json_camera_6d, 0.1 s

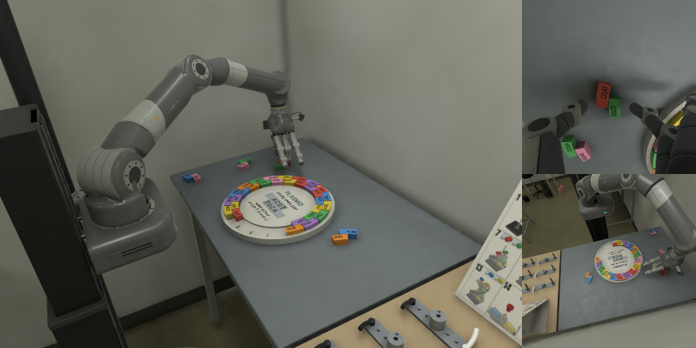R 84 -75 1558, 10 89 44, 29 40 -87, 71, tips 0 -49 176, 30 124 157, 0 46 178, -30 123 159. Base. Camera 720, -9 -88 -47
{"arm": {"position": [0.084, -0.075, 1.558], "rotation": [0.952, -0.214, 0.218, 0.289, 0.401, -0.869], "gripper": 0.071, "thumb": [0.000, -0.049, 0.176], "index": [0.030, 0.124, 0.157], "middle": [0.000, 0.046, 0.178], "ring": [-0.030, 0.123, 0.159]}, "base": [0.000, 0.000, 0.000]}

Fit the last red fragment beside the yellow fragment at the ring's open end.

{"arm": {"position": [0.083, -0.069, 1.561], "rotation": [0.951, -0.216, 0.222, 0.294, 0.400, -0.868], "gripper": 0.066, "thumb": [0.000, -0.045, 0.176], "index": [0.030, 0.124, 0.157], "middle": [0.000, 0.042, 0.178], "ring": [-0.030, 0.125, 0.157]}, "base": [0.000, 0.000, 0.000]}
